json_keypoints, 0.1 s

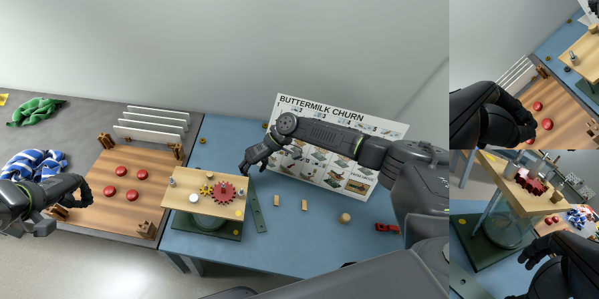R 477 -211 123, -7 5 -100, -1 100 5, 44, tips 13 11 105, 20 68 106, 5 67 105, -8 34 56, -18 33 50. L 397 233 293, 0 0 -100, -92 39 0, 0, tips 13 -36 104, 20 -43 105, 5 -42 105, -8 -34 51, -18 -34 46. Base. Camera 126 -19 738, 60 -15 -79, -25 -97 0
{"right": {"points": [485.1, -217.3, 243.0, 477.5, -242.6, 121.7, 476.6, -179.1, 125.1], "thumb": [12.8, 11.3, 104.5], "index": [20.1, 67.5, 105.6], "middle": [5.0, 67.5, 105.3], "ring": [-8.1, 33.8, 55.6], "little": [-17.8, 32.7, 50.0]}, "left": {"points": [397.0, 233.2, 413.3, 387.7, 236.9, 293.3, 406.1, 229.0, 293.3], "thumb": [12.7, -36.4, 104.4], "index": [19.8, -43.0, 105.5], "middle": [4.6, -42.4, 105.0], "ring": [-8.4, -34.5, 50.5], "little": [-17.8, -33.7, 45.8]}, "base": [0.0, 0.0, 0.000]}

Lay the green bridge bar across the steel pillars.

{"right": {"points": [457.0, -211.3, 188.7, 453.8, -241.4, 68.2, 457.2, -177.6, 69.2], "thumb": [12.9, 10.9, 104.5], "index": [20.1, 67.7, 105.6], "middle": [5.0, 67.2, 105.2], "ring": [-8.2, 34.2, 55.5], "little": [-17.4, 32.5, 50.0]}, "left": {"points": [397.0, 233.1, 413.3, 387.8, 236.9, 293.3, 406.2, 229.1, 293.3], "thumb": [12.8, -40.4, 102.8], "index": [19.5, -40.4, 104.9], "middle": [5.1, -40.4, 103.6], "ring": [-8.5, -34.6, 50.2], "little": [-17.5, -33.7, 45.9]}, "base": [-0.1, -0.2, 0.000]}
